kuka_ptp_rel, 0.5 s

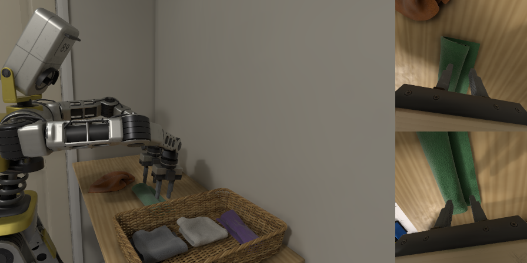R joints 96 18 -118 73 -68 74 -44, 488 -100 63, -16 -1 -99, 99 5 -16, 36. L joints 95 14 -116 73 111 -73 -35, 480 69 61, -16 -1 -99, 99 6 -16, 36. Torso joints 447. Base. Camera 181 -1028 532, 43 88 -21, 90 -43 4

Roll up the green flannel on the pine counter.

R: PTP_REL {A1 7.00, A2 6.16, A3 -5.02, A4 22.78, A5 -16.54, A6 -13.68, A7 20.07}
L: PTP_REL {A1 8.15, A2 3.27, A3 -6.60, A4 21.81, A5 -15.78, A6 12.89, A7 21.51}
